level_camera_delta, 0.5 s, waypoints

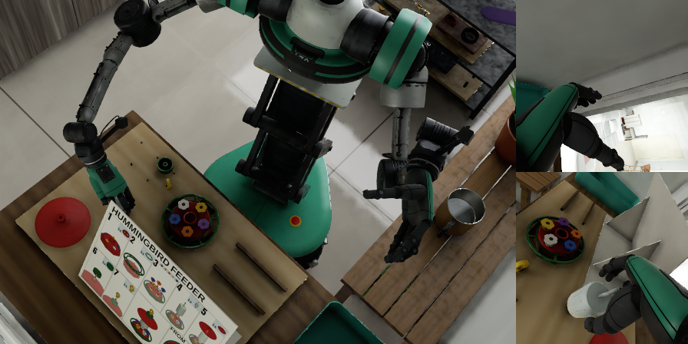R -218 1483 646, 0 100 0, 62 0 -78, 72, tips 15 4 124, 23 90 125, 6 90 125, -10 41 66, -22 39 60. L 313 955 378, -87 -10 -48, -43 -31 85, 96, tips 15 12 123, 21 -106 124, 4 -106 125, -13 -107 122, -28 -104 102. Base. Camera 1628, 9 89 44, 100 -10 0

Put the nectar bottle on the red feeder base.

R500511500500500500493t500506500i500495500m500495500r500500501l500500500 L500500500
